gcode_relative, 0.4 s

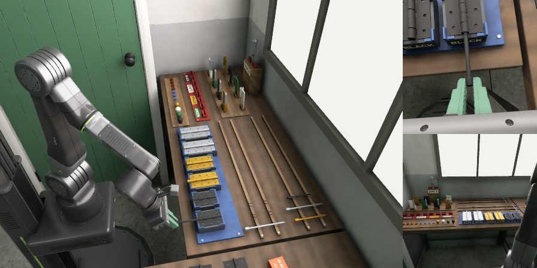R 400 -228 37, 44 0 -90, -1 -100 -1, 9. Base. Camera 398 -806 881, 13 76 -64, 98 -18 -2

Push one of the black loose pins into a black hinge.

G91 G1 X13.2 Y-0.7 Z-0.5 A0.0 B0.0 C0.0 S0.3
